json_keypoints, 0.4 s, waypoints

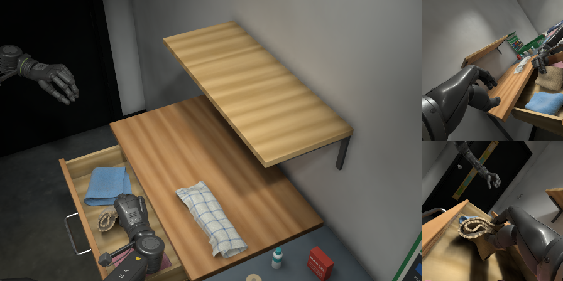R 487 -62 753, 3 71 -70, 3 70 71, 7, tips 20 32 125, 25 55 127, 7 54 126, -10 43 56, -22 42 51. L 459 277 920, 43 -52 -74, -48 56 -67, 26, tips 15 -26 124, 24 -67 125, 6 -67 125, -10 -40 66, -22 -39 59. Base. Camera 348 -911 1771, 32 66 -68, 89 -45 -1
{"right": {"points": [483.1, -147.3, 837.3, 486.4, -71.5, 743.4, 487.1, -52.6, 762.5], "thumb": [20.4, 32.5, 125.3], "index": [24.6, 55.0, 127.1], "middle": [7.3, 53.7, 125.8], "ring": [-9.9, 42.6, 55.6], "little": [-22.1, 41.8, 50.8]}, "left": {"points": [407.7, 338.5, 1009.1, 448.2, 289.5, 904.7, 470.4, 263.6, 935.6], "thumb": [15.0, -26.0, 124.4], "index": [23.8, -67.2, 125.3], "middle": [6.2, -67.1, 124.9], "ring": [-10.1, -40.3, 65.7], "little": [-21.6, -39.1, 59.3]}, "base": [0.0, 0.0, 0.000]}

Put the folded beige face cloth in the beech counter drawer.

{"right": {"points": [482.7, -158.1, 837.2, 486.1, -83.6, 742.7, 486.7, -68.7, 756.6], "thumb": [17.3, 55.2, 117.4], "index": [21.0, 41.3, 122.0], "middle": [5.4, 43.7, 120.7], "ring": [-9.9, 42.4, 55.8], "little": [-21.7, 41.8, 50.8]}, "left": {"points": [407.7, 338.5, 1009.1, 448.1, 289.4, 904.7, 470.4, 263.6, 935.6], "thumb": [15.0, -26.0, 124.2], "index": [23.9, -67.1, 125.3], "ring": [-10.2, -40.2, 65.7], "little": [-21.1, -39.0, 58.5]}}
